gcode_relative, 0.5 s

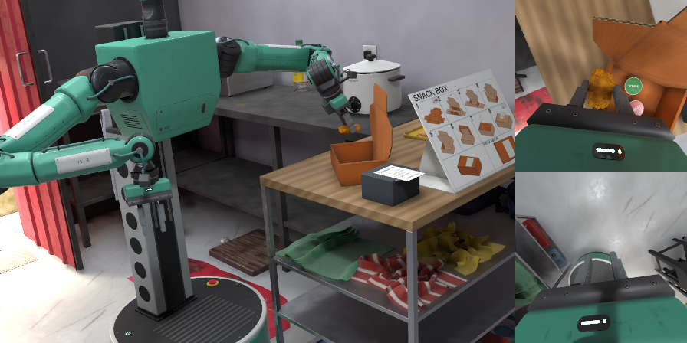R 384 -362 43, 10 -7 -99, -46 -89 2, 34. L 470 404 122, 25 33 -91, 79 -61 0, 47. Base. Camera 1541 -1185 629, -65 69 -32, 74 66 -10

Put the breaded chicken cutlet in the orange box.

T1 G91 G1 X0.0 Y-0.5 Z-0.2
T2 G91 G1 X25.2 Y-53.9 Z-18.8 A0.1 B-0.1 C0.8 S45.5
